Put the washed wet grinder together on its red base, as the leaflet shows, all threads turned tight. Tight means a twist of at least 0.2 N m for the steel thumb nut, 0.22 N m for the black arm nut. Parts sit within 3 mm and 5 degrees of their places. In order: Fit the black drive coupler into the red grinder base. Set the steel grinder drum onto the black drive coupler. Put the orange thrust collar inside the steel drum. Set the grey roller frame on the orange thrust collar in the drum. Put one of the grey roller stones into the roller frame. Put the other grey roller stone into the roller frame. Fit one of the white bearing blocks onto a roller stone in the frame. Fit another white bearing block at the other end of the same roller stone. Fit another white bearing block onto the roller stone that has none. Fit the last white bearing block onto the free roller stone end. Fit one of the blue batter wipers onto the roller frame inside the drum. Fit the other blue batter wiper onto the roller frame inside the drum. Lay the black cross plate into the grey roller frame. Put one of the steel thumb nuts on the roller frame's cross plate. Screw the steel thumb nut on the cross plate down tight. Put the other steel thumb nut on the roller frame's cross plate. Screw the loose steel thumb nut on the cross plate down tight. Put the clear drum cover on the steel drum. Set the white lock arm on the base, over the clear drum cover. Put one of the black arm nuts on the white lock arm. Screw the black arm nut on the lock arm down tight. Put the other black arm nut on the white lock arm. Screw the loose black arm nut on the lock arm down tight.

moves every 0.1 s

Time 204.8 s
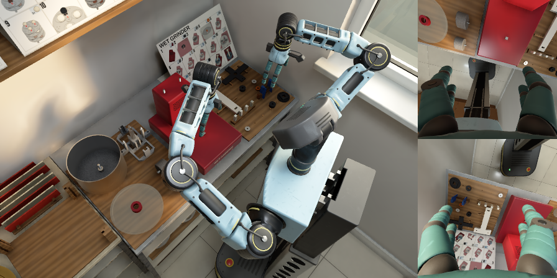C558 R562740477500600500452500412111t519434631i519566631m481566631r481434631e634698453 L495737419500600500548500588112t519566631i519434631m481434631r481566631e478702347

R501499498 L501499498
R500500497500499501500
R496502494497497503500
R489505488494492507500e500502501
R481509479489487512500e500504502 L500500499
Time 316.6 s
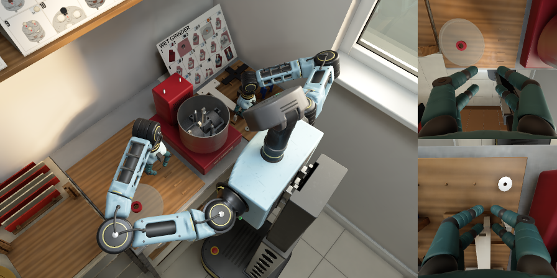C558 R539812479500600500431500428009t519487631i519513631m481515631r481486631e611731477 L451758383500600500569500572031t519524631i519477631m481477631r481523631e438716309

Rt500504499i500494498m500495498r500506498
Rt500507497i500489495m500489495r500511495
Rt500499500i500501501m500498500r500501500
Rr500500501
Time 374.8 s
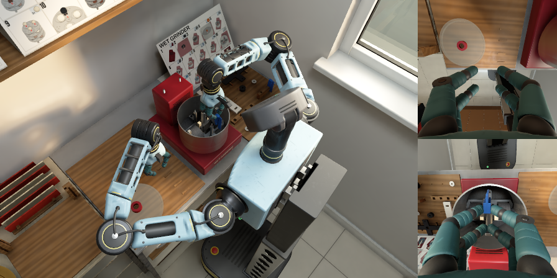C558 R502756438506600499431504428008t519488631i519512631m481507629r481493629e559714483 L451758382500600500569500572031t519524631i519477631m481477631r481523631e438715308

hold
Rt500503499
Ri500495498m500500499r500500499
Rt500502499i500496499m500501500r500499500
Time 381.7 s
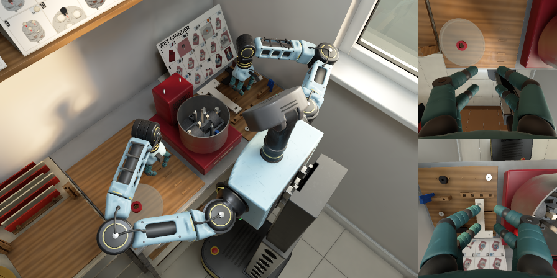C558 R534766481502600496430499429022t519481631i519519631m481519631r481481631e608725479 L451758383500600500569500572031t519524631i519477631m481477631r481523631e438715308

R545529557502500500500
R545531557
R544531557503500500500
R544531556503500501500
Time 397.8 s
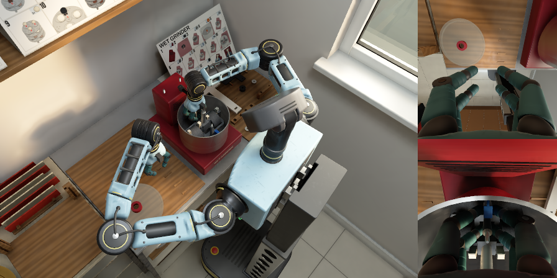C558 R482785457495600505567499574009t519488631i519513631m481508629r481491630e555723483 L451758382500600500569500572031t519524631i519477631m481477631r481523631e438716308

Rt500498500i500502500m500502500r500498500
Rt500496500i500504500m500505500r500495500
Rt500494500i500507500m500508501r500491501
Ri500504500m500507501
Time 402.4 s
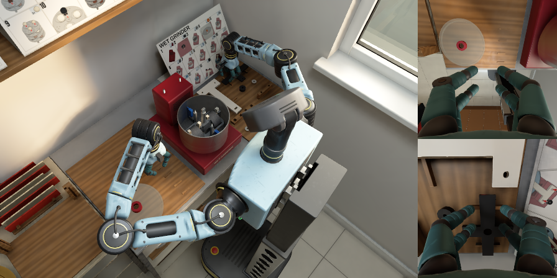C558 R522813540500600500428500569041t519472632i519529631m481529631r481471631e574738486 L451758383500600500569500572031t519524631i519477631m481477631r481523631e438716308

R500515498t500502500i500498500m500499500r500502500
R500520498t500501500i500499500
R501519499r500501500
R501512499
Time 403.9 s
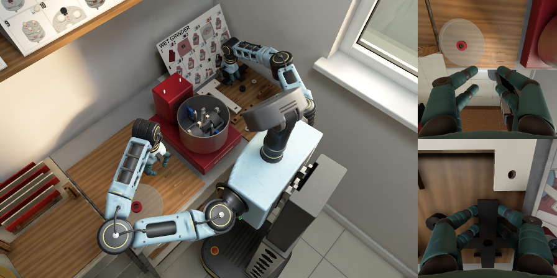C558 R522821540500600500428500569027t519479631i519523631m481523631r481479631e571740485 L451758383500600500569500572031t519524631i519477631m481477631r481523631e438716308

Rm500491497r500509497
Ri500491497r500508497
hold
Ri500490497r500509497
R500491498t500507498i500488497m500489497r500511497
R500478496t500508497i500487496m500488496r500512496
R496462489t500508498m500487496
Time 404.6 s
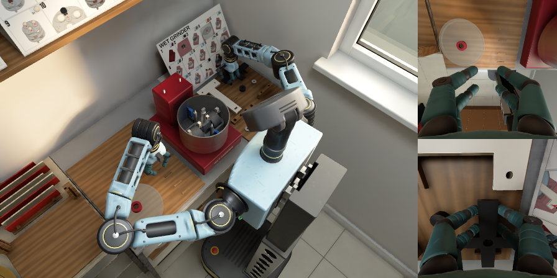C558 R522817539500600500428500569027t519480630i519523631m481523631r481479631e572739485 L451758383500600500569500572031t519524631i519477631m481477631r481523631e438716308

R492451475
R487443463t500508498i500486496r500513496
R484440455
R482439451
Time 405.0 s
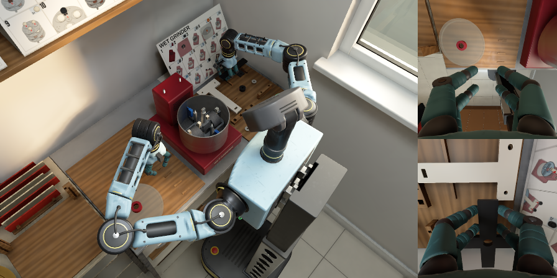C558 R518798528499600501428499569027t519479631i519523631m481523631r481479631e581732486 L451758383500600500569500572031t519524631i519477631m481477631r481523631e438716308

R481439450i500487496r500512496e509479500 Le500499501
R481439450e504479499
R481438449
R482439449
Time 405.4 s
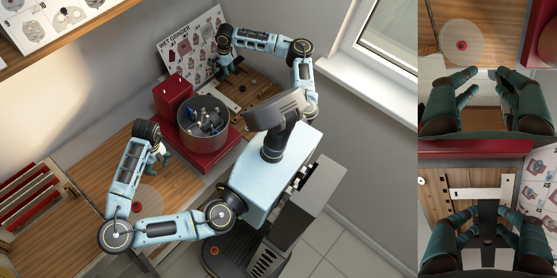C558 R511777511499600501428499569027t519479631i519523631m481523630r481479631e584725486 L451758383500600500569500572031t519524631i519477631m481477631r481523631e438716308

R482438449m500488497r500511497
R481440448t500507498
R480443446
R478452441i500488496e475480498
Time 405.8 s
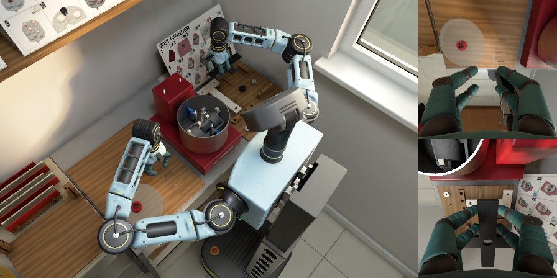C558 R504758494499600501428499569027t519479631i519523631m481522631r481479631e580719486 L451758383500600500569500572031t519524631i519477631m481477631r481523631e438716308

R476465435e471482497
R474480429e468485496
R472493426e463487494
R471501424
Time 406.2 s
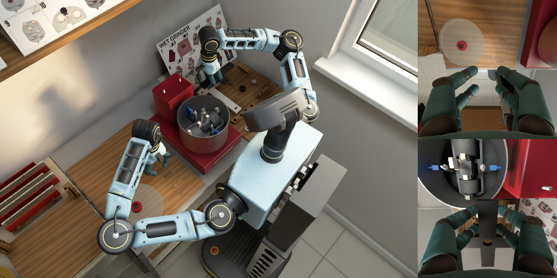C558 R495751471500600501428499569027t519479631i519522631m481522631r481479631e570713485 L451758383500600500569500572031t519524631i519477631m481477631r481523631e438715308

R471504424
R473505425
R474504428
R479508439
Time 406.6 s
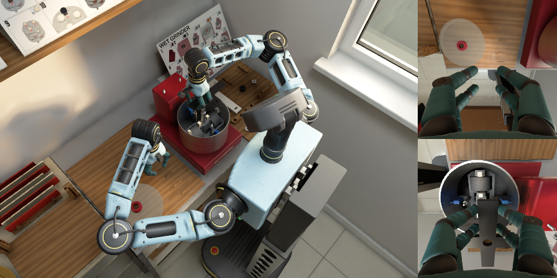C558 R486753446500600501428499569027t519479631i519522631m481522631r481479631e555711480 L451758382500600500569500572031t519524631i519477631m481477631r481523631e438715308

R485513457e471498487
R492515475
R498511489
R501505496
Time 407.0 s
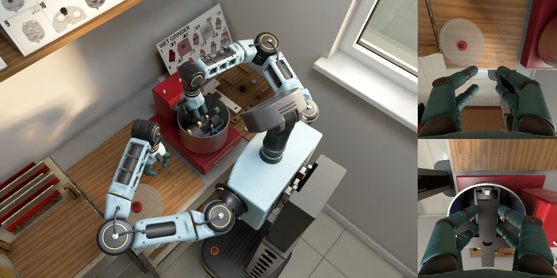C558 R482757438500600501428500569027t519479631i519522631m481522631r481479631e547710477 L451758382500600500569500572031t519524631i519477631m481477631r481523631e438716308

hold
hold
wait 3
R502500500501500500500
R502500501
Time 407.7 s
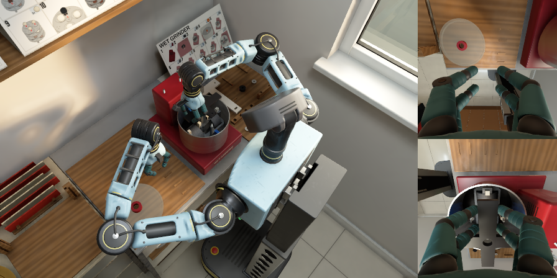C558 R482757437500600500428500569027t519479631i519522631m481522631r481479631e547711477 L451758382500600500569500572031t519524631i519477631m481477631r481523631e438716308

hold
hold
hold
R501504499501500500500
R501509498502500499500
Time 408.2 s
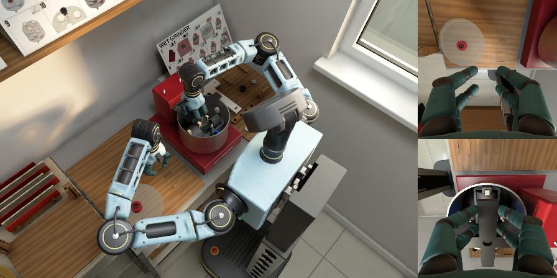C558 R482758438500600501428499569027t519479631i519522631m481522631r481479631e547711477 L451758382500600500569500572031t519524631i519477631m481477631r481523631e438716308

R501513498
R501515499
R502514500
R502513500
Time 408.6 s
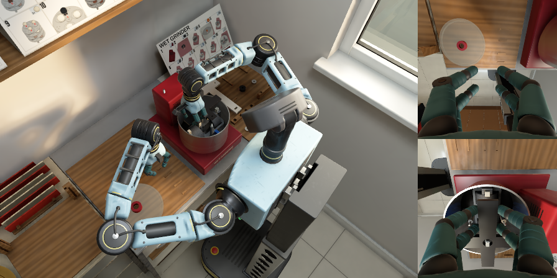C558 R482763437501600503428499569027t519479631i519522631m481522631r481479631e546713477 L451758382500600500569500572031t519524631i519477631m481477631r481523631e438716308

R502510500
R501508499
R501505500
hold
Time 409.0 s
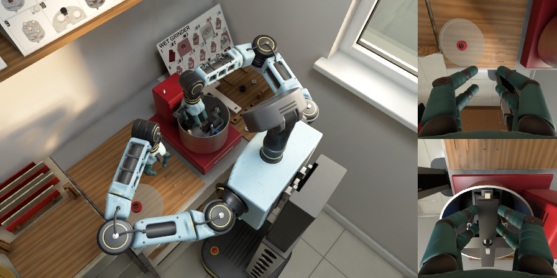C558 R482766437501600502428499569027t519479631i519522631m481522631r481479631e546714478 L451758382500600500569500572031t519524631i519477631m481477631r481523631e438716308

hold
hold
R502506499
R502513499t500506498i500489497
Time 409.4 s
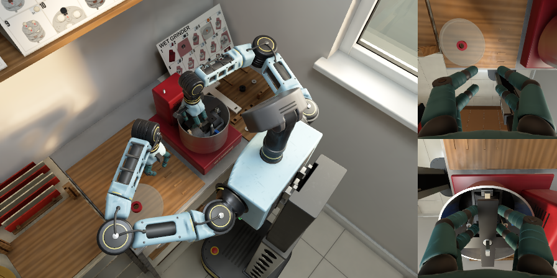C558 R482767438501600503428499569027t519479631i519522631m481522631r481479631e546714478 L451758382500600500569500572031t519524631i519477631m481477631r481523631e438716308

R501519499
R501519500
R501515500
R502511500t500508498i500487496m500487495r500512496
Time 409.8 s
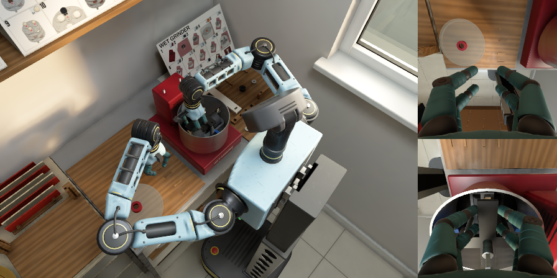C558 R482773437501600502428499569027t519479631i519522631m481522631r481479631e546717478 L451758382500600500569500572031t519524631i519477631m481477631r481523631e438716308

R502509500
R502508500
R501509499
R501510499r500513495
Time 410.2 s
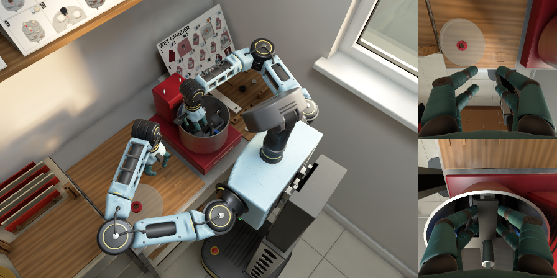C558 R483777437501600503428499569027t519479631i519522630m481522630r481479631e546719478 L451758382500600500569500572031t519524631i519477631m481477631r481523631e438716308

Rm500486495r500514495
Ri500486496
Rt500509498
R501501500
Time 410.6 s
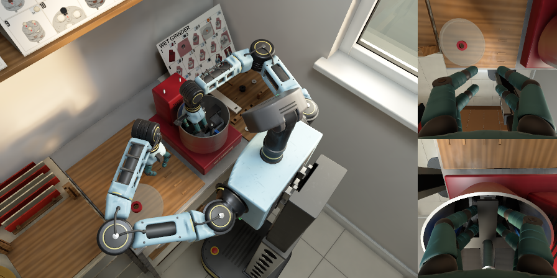C558 R483778437501600502428499569027t519479631i519522630m481522630r481479631e546720478 L451758382500600500569500572031t519524631i519477631m481477631r481523631e438716308

hold
hold
Rt500504499i500493498m500493498r500507498
Rt500500499i500499500m500501500r500501500
Rt500498500i500502500m500502500r500498500
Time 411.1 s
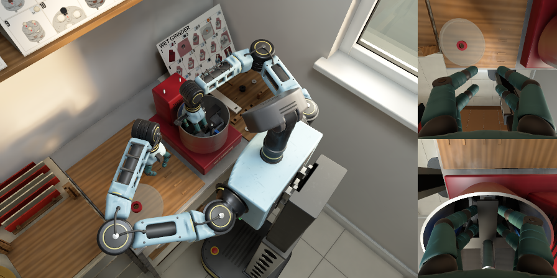C558 R482778437501600502428499569029t519478630i519523631m481523630r481478631e546720478 L451758382500600500569500572031t519524631i519477631m481477631r481523631e438716308

Rt500496500i500504500m500504500r500496500
Rt500494500i500506500m500505500r500494500
Rt500494500
Rt500497500i500502500
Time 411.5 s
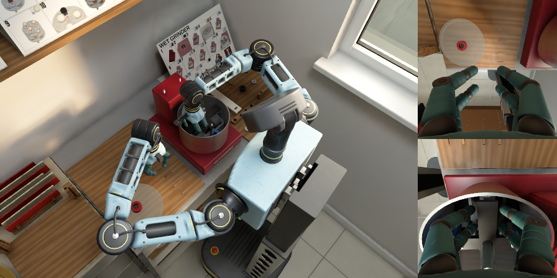C558 R482778437501600503428499569040t519472631i519528631m481528630r481473631e546720478 L451758382500600500569500572031t519524631i519477631m481477631r481523631e438716308

hold
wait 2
R501486500
R502472500e502486499
R502459500e503480498
